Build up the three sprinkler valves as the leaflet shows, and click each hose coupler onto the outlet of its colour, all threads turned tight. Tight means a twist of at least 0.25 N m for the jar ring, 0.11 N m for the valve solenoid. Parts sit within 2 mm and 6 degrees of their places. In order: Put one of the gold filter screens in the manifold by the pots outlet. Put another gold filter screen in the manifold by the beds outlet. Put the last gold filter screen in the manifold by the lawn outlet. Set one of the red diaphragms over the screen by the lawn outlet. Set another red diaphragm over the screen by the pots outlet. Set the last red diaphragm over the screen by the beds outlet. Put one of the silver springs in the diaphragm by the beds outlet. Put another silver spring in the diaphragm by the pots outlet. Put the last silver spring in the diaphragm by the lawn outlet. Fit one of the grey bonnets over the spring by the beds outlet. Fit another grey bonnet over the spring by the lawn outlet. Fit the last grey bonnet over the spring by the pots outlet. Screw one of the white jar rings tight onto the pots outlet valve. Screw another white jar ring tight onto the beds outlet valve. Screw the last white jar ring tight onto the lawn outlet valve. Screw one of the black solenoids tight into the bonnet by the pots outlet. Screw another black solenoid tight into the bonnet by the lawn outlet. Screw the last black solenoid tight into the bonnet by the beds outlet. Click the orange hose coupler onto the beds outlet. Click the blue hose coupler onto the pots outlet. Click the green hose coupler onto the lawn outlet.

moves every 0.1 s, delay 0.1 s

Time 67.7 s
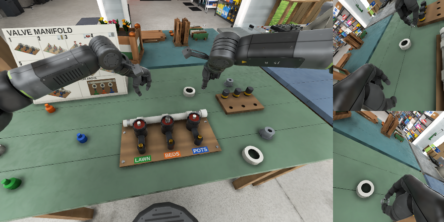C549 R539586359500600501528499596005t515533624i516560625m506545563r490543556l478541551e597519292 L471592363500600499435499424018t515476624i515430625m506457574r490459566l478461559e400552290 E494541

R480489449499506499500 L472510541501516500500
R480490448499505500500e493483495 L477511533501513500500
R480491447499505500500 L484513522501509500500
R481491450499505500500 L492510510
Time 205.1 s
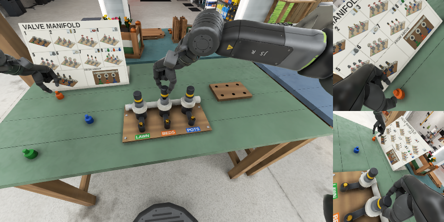C549 R497574342500600500422500563013t515527624i515565625m507545563r490543556l478542551e591530300 L370595368500600500489500401019t515478624i515430625m507457574r490460566l479460559e376551268 E494541

Lt500493499i500504499m500500499r500500499l501500500
Lt499500500i499497500m500500501r500500501l500500501
Lt500500501i500501500
R501500499 L502502498t501496500i501506499m500500499r500500499l500500499
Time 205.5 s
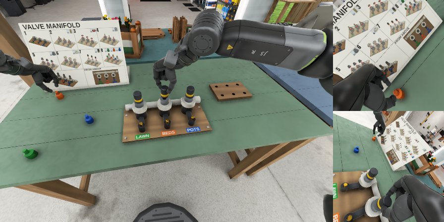C549 R497574342500600500422500563013t515527624i515565625m507545563r490543556l478542551e591530300 L370595368500600500489500401015t515475624i515433625m507457574r490460566l478461560e376551268 E494541

R501503499 L502508497500499500500t501489498i502512497m500500497r500500497l501500497
R501505499500500501500 L502512497t500501500i500497500m500500501r499500500l501500500
R501505499 L502513498r500500501l500500501
R501503499500510500500 L502510499i498491502
